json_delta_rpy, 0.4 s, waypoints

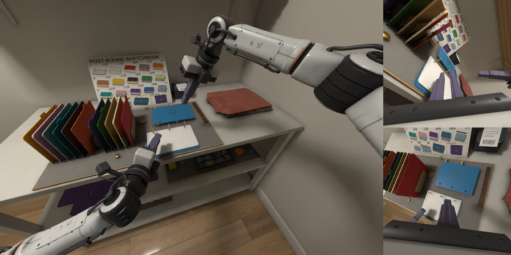R 625 -11 176, 20 40 -89, 37 -87 -31, 0. L 511 104 74, 97 -13 -21, 15 -36 92, 16. Base. Camera 154 -6 438, 75 -5 -66, -7 -100 0

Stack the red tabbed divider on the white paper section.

{"right": {"position": {"x": 0.0, "y": 0.0, "z": 0.4}}, "left": {"position": {"x": 45.3, "y": 29.0, "z": 11.1}, "rotation": {"roll": 9.7, "pitch": 13.0, "yaw": -13.5}}, "base": {"forward": -0.3, "left": 0.1, "turn_left": 0.0}}
